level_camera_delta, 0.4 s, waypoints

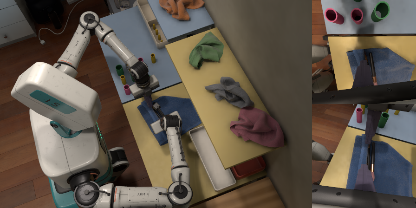R -105 1454 675, -24 87 44, 88 0 48, 0. L -156 1459 774, 7 99 -12, 88 -1 48, 0. Base. Camera 1515, -8 88 47, 100 9 0

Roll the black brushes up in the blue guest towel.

L499500485500500500500 B500500500
